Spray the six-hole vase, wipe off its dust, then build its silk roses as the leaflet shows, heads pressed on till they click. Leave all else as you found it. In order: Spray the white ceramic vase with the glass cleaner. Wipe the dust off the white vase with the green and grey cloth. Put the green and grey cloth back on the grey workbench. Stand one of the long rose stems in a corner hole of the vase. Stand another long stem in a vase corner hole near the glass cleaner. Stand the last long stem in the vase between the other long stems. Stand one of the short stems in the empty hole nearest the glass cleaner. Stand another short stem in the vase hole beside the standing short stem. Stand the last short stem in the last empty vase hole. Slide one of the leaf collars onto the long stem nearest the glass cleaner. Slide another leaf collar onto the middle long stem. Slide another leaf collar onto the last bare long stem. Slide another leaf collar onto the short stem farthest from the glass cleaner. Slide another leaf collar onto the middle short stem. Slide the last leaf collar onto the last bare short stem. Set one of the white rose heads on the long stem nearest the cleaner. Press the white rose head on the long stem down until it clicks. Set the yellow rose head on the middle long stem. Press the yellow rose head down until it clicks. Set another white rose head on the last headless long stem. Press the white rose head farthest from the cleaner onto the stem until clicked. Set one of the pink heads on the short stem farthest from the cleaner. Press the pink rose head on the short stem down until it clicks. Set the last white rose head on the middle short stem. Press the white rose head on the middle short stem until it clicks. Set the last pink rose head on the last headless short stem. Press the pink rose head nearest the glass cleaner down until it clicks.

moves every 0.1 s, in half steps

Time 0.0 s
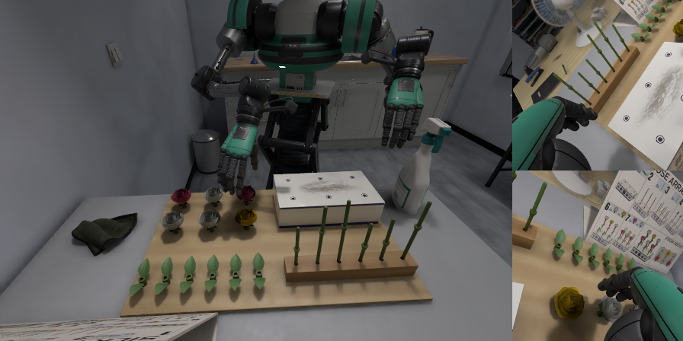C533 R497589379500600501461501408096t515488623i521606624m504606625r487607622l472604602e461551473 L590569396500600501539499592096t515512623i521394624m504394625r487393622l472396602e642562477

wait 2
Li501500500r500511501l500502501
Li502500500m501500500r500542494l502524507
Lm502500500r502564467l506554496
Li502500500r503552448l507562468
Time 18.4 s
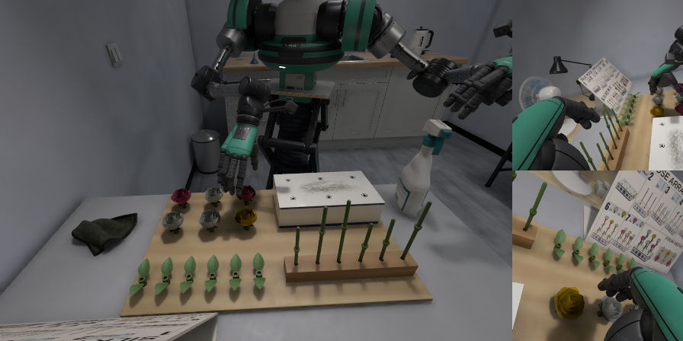C533 R497589378500600501461501408096t515488623i521606624m504606625r487607622l472604602e461551473 L609545371450586506575540553092t515507624i523400625m507400625r490459566l479461560e650547454

L469496494475516479500
L469496494474514480500
L468496495475514482500e505486493
L473498496480512485500
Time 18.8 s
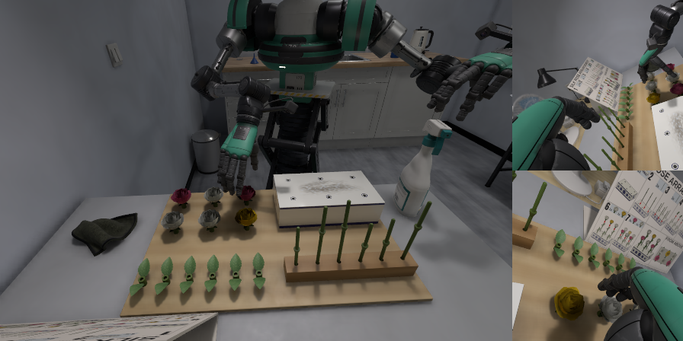C533 R497589378500600501461501408096t515488623i521606624m504606625r487607622l472604602e461551473 L602544369465593493587535534092t515507624i523400625m507400625r490459566l479461560e651544452

L482498497485508489500
L492500499492504494500
hold
L500500500
hold
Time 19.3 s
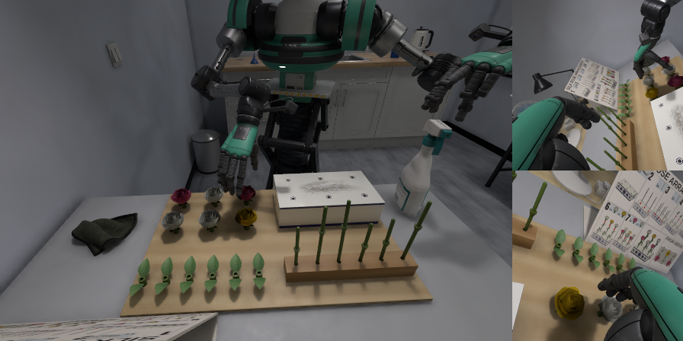C533 R497589378500600501461501408096t515488623i521606624m504606625r487607622l472604602e461550473 L601545369468594489589533530092t515507624i523400625m507400625r490459566l479461560e652543451

hold
R500498500e516518507
Re536536512
Re545542514
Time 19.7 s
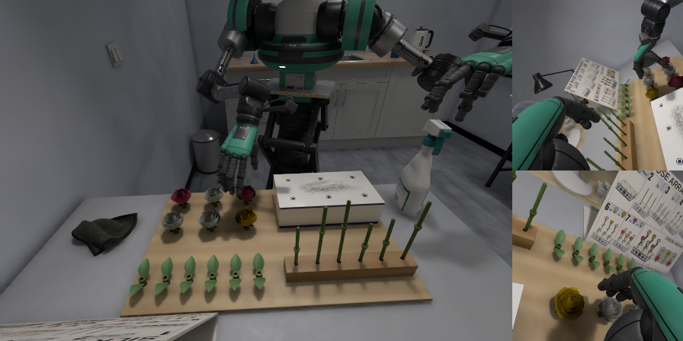C533 R497589378500600501461501408096t515488623i521606624m504606625r487607622l472604602e465554474 L601545369468594489589534530092t515507624i523400625m507400625r490459566l479461560e651543451

Re548540515
Re551534515
Re537522511
hold
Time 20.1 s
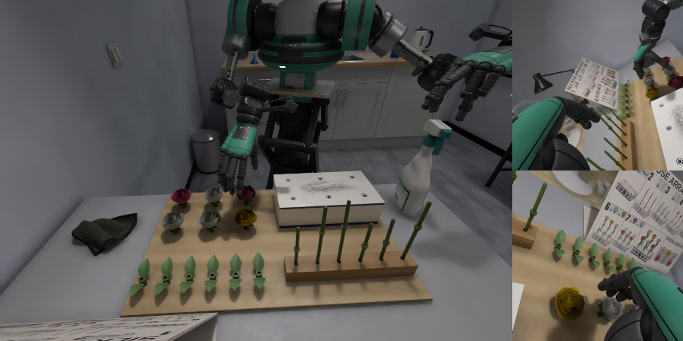C533 R497589378500600501461501408096t515488623i521606624m504606625r487607622l472604602e474561477 L601544369468594489589534530092t515507624i523400625m507400625r490459566l479461560e651543451

hold
hold
R483496514t500502501i500498501m500498500r500498500l500499501e476502512
R464494532t500507501i500493501m500492500r500492500l500495503e460506527
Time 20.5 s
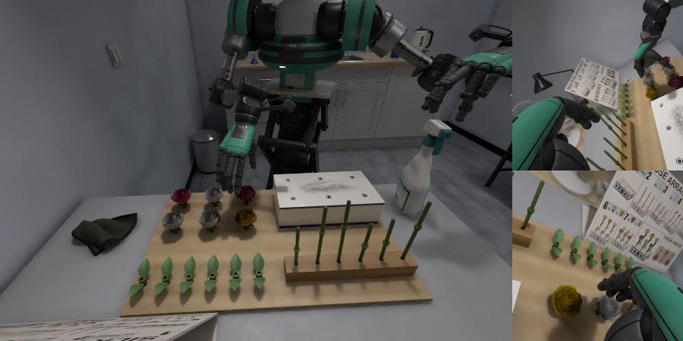C533 R495589380500600501461501408096t515489623i521604625m504605625r487605622l472604603e473561478 L601545368468594489589534530092t515507624i523400625m507400625r490459566l479461560e651543451

R439492552t500511501i500489501m500488500r500488500l500492504
R424488565t500507500i500489500m500488500r500489500l501492504
R418488570t500505500i500496500m500495500r500495500l500497501
R418488570t500505501i500499500r500497500l500498501
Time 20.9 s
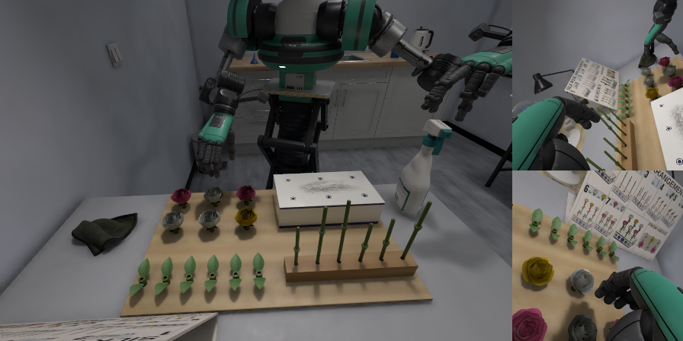C533 R479587394500600500461500408080t515499624i521593625m504593625r488594622l472595607e462564490 L601544369468594489589534530092t515507624i523400625m507400625r490459566l479461560e651543451

R416490571t500517501i500493501m500496500l500497501
R416492571t500505500i500498500m500499500
R416492571t500512500i500493500m500496500
R418494570t500493499i500503499m500501500e450482580
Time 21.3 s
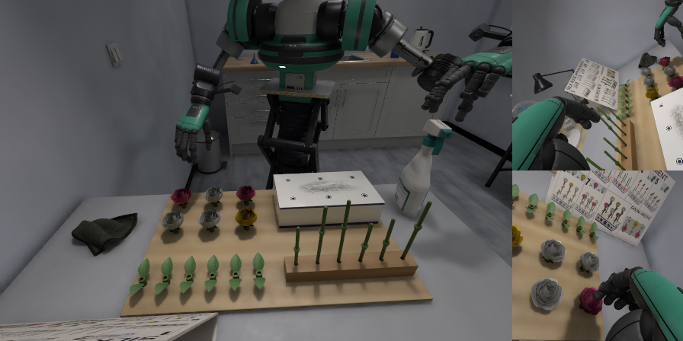C533 R461585409500600501461500408064t515510625i521588626m504591625r488593622l472593608e451564507 L601545369468594489589534530092t515507624i523400625m507400625r490459566l479461560e651543451

R418498570500502500500
R416500571i500504500m500501500
R418502573t500496500l500499500
R418506573
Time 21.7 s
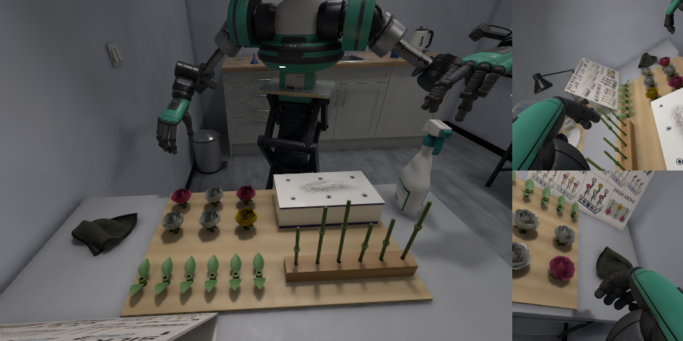C533 R443585424500600500460500408075t515502624i521592626m504592625r488593622l472592608e441558526 L601545369468594489589534530092t515507624i523400625m507400625r490459566l479461560e651543451

R420508573500502500500l500499501
R420508573500504500500
R420510573l501499501
R418510573l500501500
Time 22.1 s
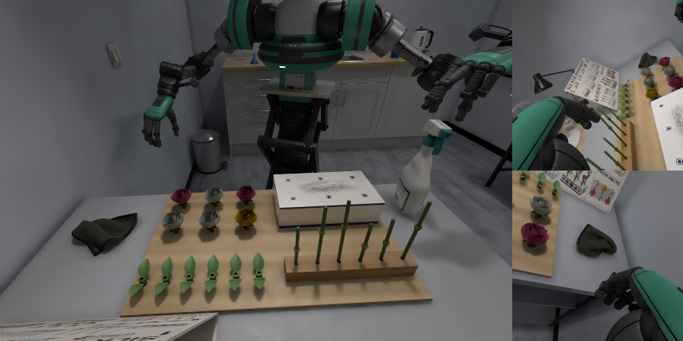C533 R428587438500600500459500409075t515502625i521592626m504592625r488593622l472592608e438549544 L601544369468594489589534530092t515507624i523400625m507400625r490459566l479461560e651543451

R418510573501502502500
R419510572
R419512574500504500500
R422510572
